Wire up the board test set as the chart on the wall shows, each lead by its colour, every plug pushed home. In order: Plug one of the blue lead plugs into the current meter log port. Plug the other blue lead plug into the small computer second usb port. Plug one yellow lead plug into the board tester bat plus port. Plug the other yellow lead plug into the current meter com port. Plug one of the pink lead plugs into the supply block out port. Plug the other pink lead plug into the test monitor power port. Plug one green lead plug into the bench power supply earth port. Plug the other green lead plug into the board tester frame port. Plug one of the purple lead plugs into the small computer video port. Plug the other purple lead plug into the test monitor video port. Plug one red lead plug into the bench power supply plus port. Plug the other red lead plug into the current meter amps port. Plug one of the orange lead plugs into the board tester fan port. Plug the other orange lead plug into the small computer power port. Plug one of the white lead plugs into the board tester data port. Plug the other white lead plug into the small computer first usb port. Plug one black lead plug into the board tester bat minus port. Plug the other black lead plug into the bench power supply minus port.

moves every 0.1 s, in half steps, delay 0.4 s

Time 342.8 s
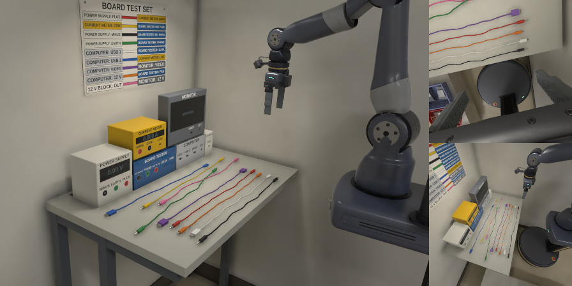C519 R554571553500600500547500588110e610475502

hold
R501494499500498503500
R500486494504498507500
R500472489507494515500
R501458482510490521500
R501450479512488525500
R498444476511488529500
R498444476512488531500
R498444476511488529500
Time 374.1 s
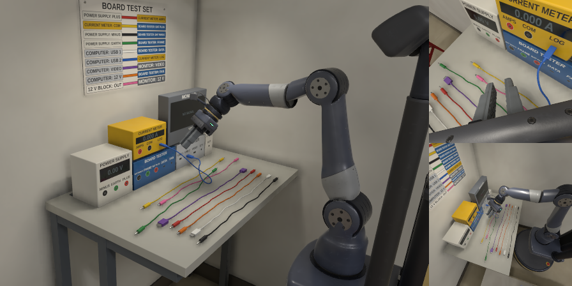C519 R477602538438575476462499593017e578540502

R464552449499464502500
R471572457499462502500
R481590466499462502500
R491588477500468500500
R494572485500476500500
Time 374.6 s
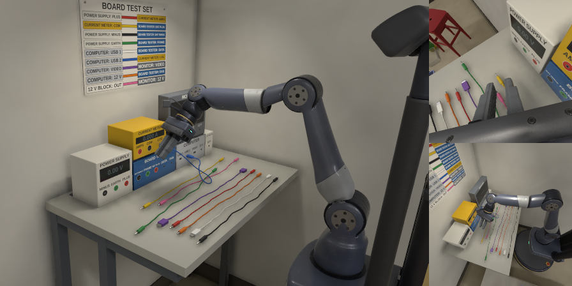C519 R460608517452575455431499572017e559549505

R496554489500486500500
R499542492500494500500
R499526494
R500510497
hold
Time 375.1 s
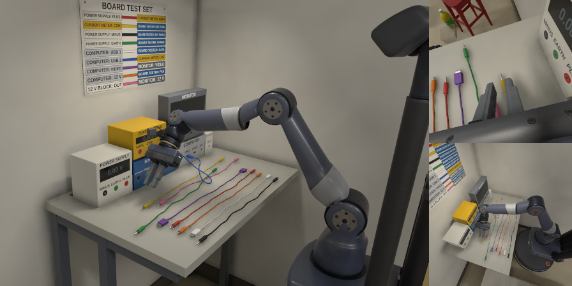C519 R455628510466575443414500550017e548558509

hold
R501512496502502501500
R499526489503504500500
R501532490
R500526497
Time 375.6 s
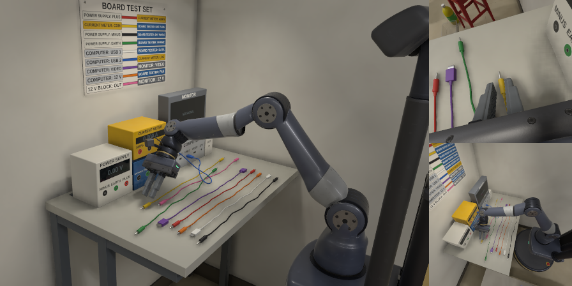C519 R455635509468575442412500548017e545561509

R500516500
R503504500
hold
R503498500502500501483
hold
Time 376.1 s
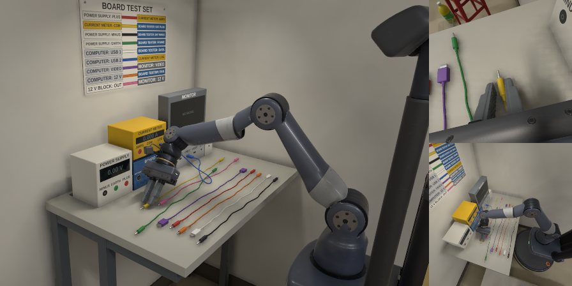C519 R454641508467575443413499549017e544561509

hold
hold
hold
hold
R502480501
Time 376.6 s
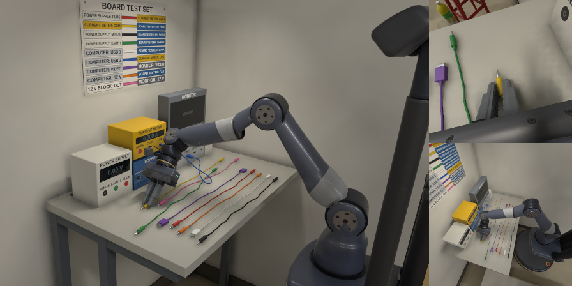C519 R454641507467576444413499549010e544561509

R503462503500502500500
R505444507500514500500
R505434509500526500500
R507428514500532500500
R508428515500536500500
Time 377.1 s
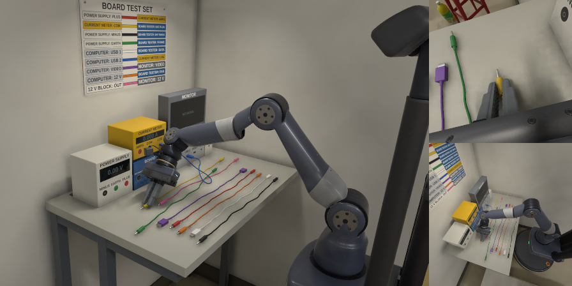C519 R454639508467576444413498550009e545560508

R509426518499538502500
R510430519500536500500
R510436522500536500500
R510442522500538500500
R514446530500538500500
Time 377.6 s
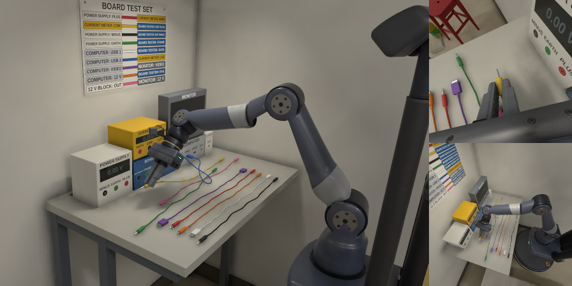C519 R455623510455576453427499568009e555551504

R519452539500536500500
R526468553500536500500
R528484563500536500500
R530494567500536500500
R530498570500538500500
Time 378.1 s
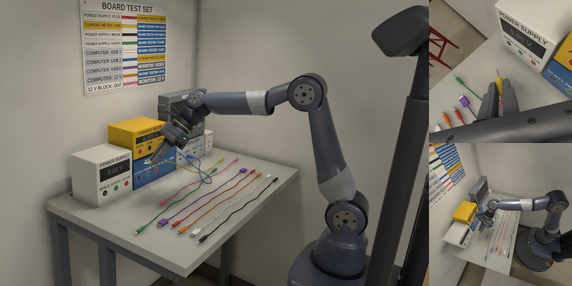C519 R459605518440575473458499591009e570542498

R530504567500538500500
R527512561500538500500
R520526548502538501500
R513540534502538501500
R507554519500536500500
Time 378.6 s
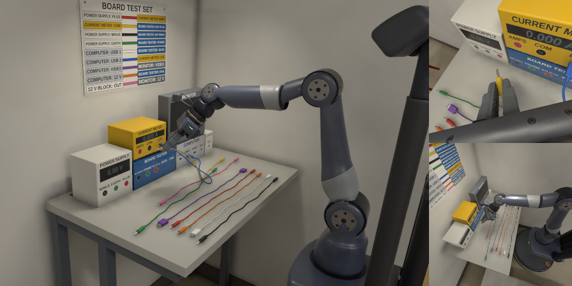C519 R466602533435575493488499599009e576540497

R504562511501536498500
R501568506501538498500
R497568503500538500500
R492560506499532502500
R490546512499524502500
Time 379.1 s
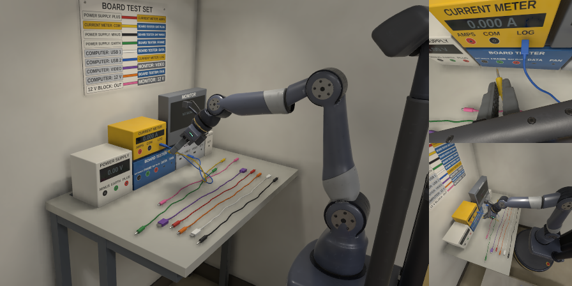C519 R470611545436575516524499597009e578539497

R485534521
R478524529500504500500
R477516530
R481510523
R491504514
